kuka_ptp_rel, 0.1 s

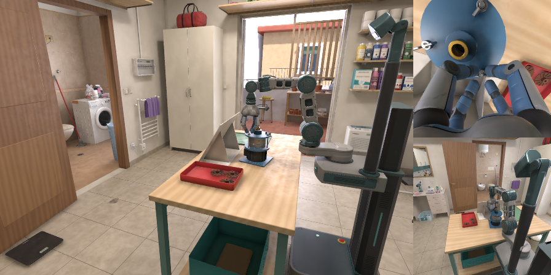R joints -14 6 4 96 0 79 -56, 564 84 213, 1 0 -100, 45 89 0, 23, tips 0 -21 158, 21 0 157, 0 21 157, -21 0 157. Torso joints 581. Base. Camera 291 1434 585, 36 -88 -29, -93 -38 -1

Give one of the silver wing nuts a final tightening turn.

PTP_REL {A1 -0.02, A2 -0.02, A3 0.09, A4 0.13, A5 0.02, A6 -0.24, A7 0.02}
GRIP(22.5)
